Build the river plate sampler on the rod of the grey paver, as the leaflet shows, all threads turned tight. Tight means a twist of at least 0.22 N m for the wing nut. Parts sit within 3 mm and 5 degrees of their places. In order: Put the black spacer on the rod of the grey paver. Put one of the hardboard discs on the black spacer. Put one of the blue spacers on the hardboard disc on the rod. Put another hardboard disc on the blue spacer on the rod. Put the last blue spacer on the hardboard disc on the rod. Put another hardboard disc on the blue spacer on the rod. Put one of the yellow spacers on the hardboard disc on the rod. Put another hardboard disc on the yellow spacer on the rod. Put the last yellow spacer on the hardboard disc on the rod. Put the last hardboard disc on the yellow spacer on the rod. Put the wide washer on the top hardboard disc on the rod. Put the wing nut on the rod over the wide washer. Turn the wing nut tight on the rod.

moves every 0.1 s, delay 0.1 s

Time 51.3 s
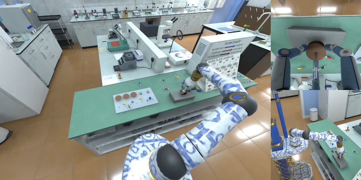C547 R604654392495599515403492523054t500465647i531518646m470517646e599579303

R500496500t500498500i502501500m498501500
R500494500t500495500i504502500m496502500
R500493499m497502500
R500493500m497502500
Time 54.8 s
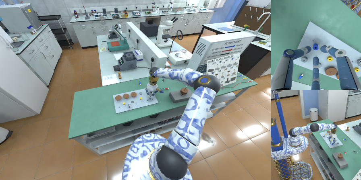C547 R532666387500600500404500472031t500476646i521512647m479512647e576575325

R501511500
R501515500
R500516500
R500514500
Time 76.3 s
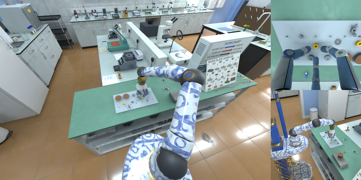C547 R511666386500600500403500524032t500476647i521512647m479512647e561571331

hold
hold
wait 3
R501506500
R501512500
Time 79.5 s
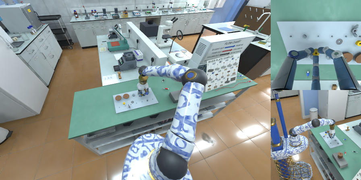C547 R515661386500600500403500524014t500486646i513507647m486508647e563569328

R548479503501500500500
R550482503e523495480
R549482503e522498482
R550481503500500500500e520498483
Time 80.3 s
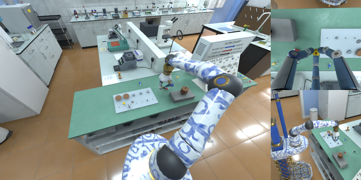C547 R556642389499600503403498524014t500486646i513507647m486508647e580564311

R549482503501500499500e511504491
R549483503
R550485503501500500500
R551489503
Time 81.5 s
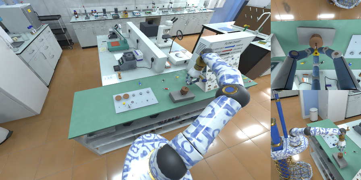C547 R604634392498600506403497524014t500486646i513507647m486508647e591574309

hold
hold
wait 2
R500501500499499501500
R501503500498499503500
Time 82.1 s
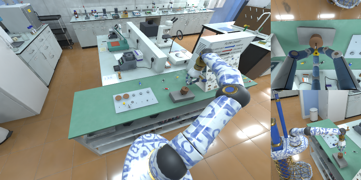C547 R604634392498600506403497524014t500486646i513507647m486508647e592574309

R501504500498500503500
R500504500499500502500
R500504500
R500504500
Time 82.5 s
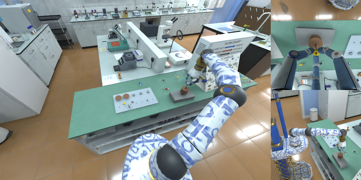C547 R605636392495600504403494523014t500486646i513507647m486508647e592576310

hold
hold
R500500500t501508496m509494496
hold
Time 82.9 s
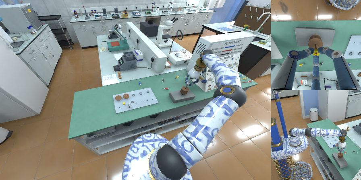C547 R605637392495600503403494523014t500486646i513507647m486508647e592576310

hold
R500506500t501508496i488493493
R500513499
R500519499
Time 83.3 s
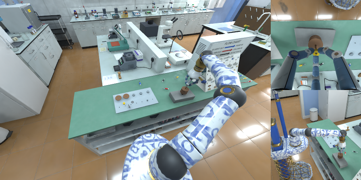C547 R605639392495600504403494523014t500486646i513507646m485508647e592577310

R500522500
R500518500
R500510500
R500504500
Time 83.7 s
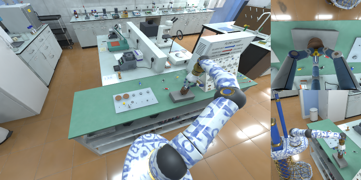C547 R604647392495600503403494523014t500486646i512507646m485508648e594579310

hold
R500500500
Rt501508497i489493494m511495495
Rt501506497i492494495m508497496
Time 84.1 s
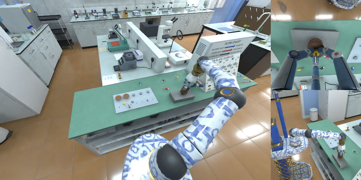C547 R605647392495600504403494523014t500486646i512507646m485508648e594579310

Rt500502499i497498499m503499499
R500499500t500499500i500501500m499500500
Rt500499500i501501500
R500497500t500498500m498501500
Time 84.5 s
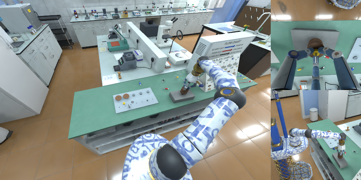C547 R605647392495600504403494523017t500485646i514508647m484509648e594579310

R500491500t500498500i502501500m498501500
R499484500t500494500i505503500m495503500
R495472500t500489500i509505500m492505499
R487463500t500485500i513507500m489507499
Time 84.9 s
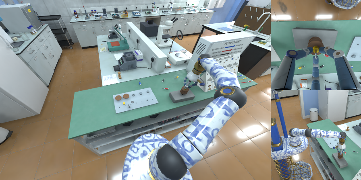C547 R604642392495600504403494524025t500480646i517510647m481510648e593578310

R469474500t500483500i515509500m486508499e491485498
R454491501499499500500t500485500i514508500m487508500e492487497
R448502501e491488499
R446507500500499500500m496503500e489488501
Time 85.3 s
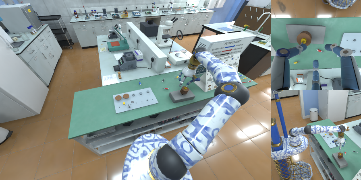C547 R589633392495600503403495523062t500461647i533519647m466519647e589571309

R446509500500499500500e488490503
R445509500499498500500e487492507
R446510500e486494509
R446510500500499500500e485496511
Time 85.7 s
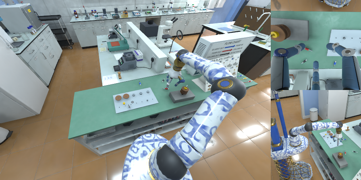C547 R566638392497600502402496521068t500458646i536521647m464521647e584567311

R446510500500499500500e483497512
R446510500e482499514
R446510500500499500500e480500516
R447510500e479501517
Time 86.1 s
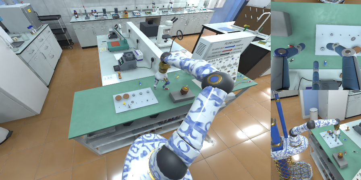C547 R543642392497600502402497520068t500458646i536521647m464521647e576565316

R447510500500499500500e477503518
R447510500499499500500
R446510500500499500500
R446510499500498500500
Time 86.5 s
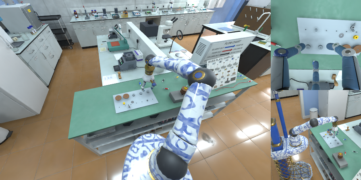C547 R519647392498600501402498519068t500458646i536521647m464521647e566566324

R447510499
R447510500500499500500e469512518
R446511500e467514518
R448512500500499499500e465514515
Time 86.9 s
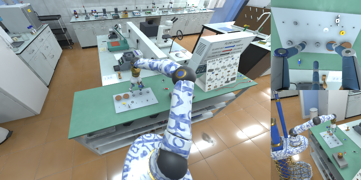C547 R496651392499600500401499517068t500458646i536521647m464521647e552570332

R454517499e467516514
R463523499500499500500
R479522500
R492517500501499500500
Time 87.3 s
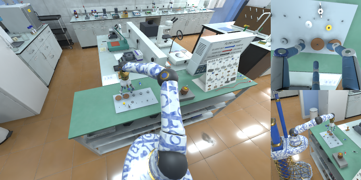C547 R478659392500600499401500515068t500458646i536521647m464521647e538577339

R500509500
R500503500
hold
hold
hold
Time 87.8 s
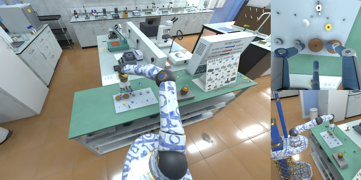C547 R477663392500600500401500515068t500458646i536521647m464521647e536579340

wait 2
R501507499
R501515499
R501520500
R500522500
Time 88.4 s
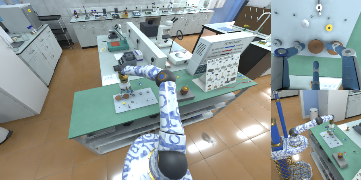C547 R477666392500600500401500515068t500458646i536521647m464521647e536580341

R500518500
R500512500
R501506500
hold
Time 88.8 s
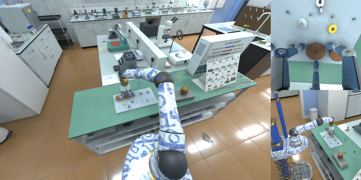C547 R477674392500600500401500515068t500458646i536521647m464521647e535584342

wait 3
Rt500503500i497498500m503498500
Rt500505500i496497500m505497500
Ri495497500
Rt500505500i495497500m505497500
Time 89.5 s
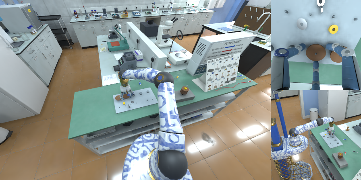C547 R477674392500600500401500515063t500461647i534520647m466520647e535584342

Rt500502500i498499500m501499500
Rt500507499i492495498m509495498
Rt500513496i484491494m517490494
Rt500516495i480488492m521488492
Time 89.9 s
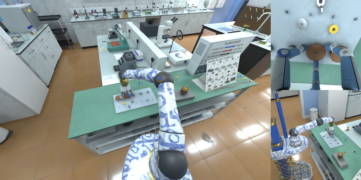C547 R477674392500600500401500515054t500465647i530517647m470518647e535584342

R500499500t500513496i483490494m517490493
R500495500t500511497i485492495m515491495
R500488500t500510497i487493496m513492495
R501477500t500509497i488493496m512493495
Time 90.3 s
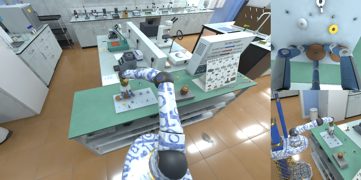C547 R477674392500600500401500515051t500466646i529516646m471516646e535584342

R504468500i489494497m512494496e506487494
R516464500e517484491
R532466500500501501500i488493496
R544474500501501501500m513493496
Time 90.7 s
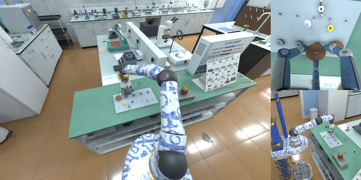C547 R481661392500600501401500515051t500466646i529517646m471517646e539578339

R551482500502501501500t500510497i487492495
R554486500
R555487501501501500500e535489481
R554487501501501500500e534491481
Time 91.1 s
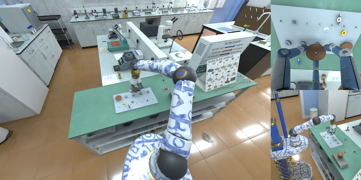C547 R501652392499600503401498516051t500466646i529516646m471517646e554568331

R555487500501501500500e531491479
R554487500501501500500e529492478
R554488500501502500500
R555488500501501500500
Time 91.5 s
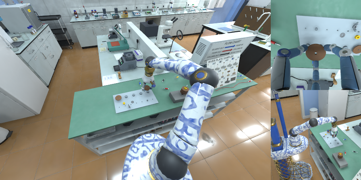C547 R525647392498600506402497518051t500466646i529516646m471517646e568565322

R555487500502501500500
R554487500e523499480
R554487500501501500500e522502482
R555488500502502501500e520503483
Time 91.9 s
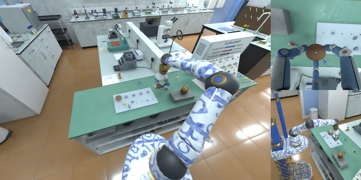C547 R548641392497600508402496519051t500466646i529516646m471517646e578563313

R554488499e517503484
R554487499501501500500e515504487
R554488500502501500500e515506489
R554491500502501500500e514508491
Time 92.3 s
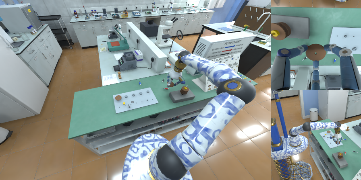C547 R572636392496599511402494521051t500466646i529516646m471517646e586564306

R554494500502502499500e513511494
R552497500
R547501499501501500500
R531506500
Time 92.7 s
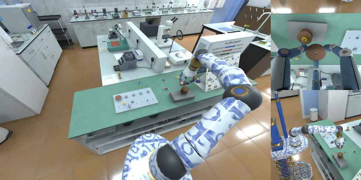C547 R595632392496599513403493522051t500466646i529516646m471517646e592569303

R515510500
R505507500501501499500
hold
hold
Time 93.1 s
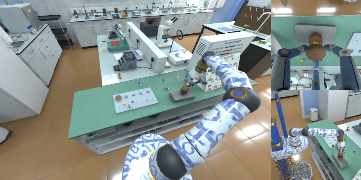C547 R604635392495599515403492523051t500466646i529516646m471517646e595572303

R499500500
hold
hold
hold
R500503500
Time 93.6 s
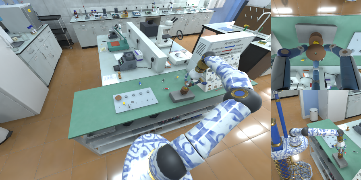C547 R604635392496599515403492523051t500466646i529516646m471517646e595572302

R500506500500500499500
R500507500
R500505500
R500502500i487493496m513492496
